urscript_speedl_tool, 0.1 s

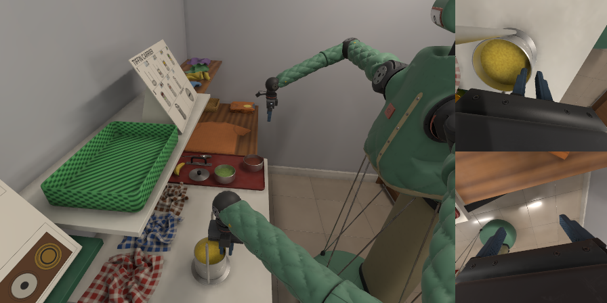R 284 667 1474, 0 100 0, 12 0 99, 110. L 10 725 510, 0 100 0, 99 0 -12, 19. Base. Camera 827, 1 54 84, 100 -2 0

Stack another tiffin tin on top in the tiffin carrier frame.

speedl(in_tool([0.000, 0.000, 0.000, 0.00, 0.00, 0.00]), a=5) # right
rq_move(0) # right
speedl(in_tool([0.015, 0.079, -0.085, 0.00, 0.00, 0.00]), a=5) # left
rq_move(212) # left
set_base([0.000, 0.000, 0.00])
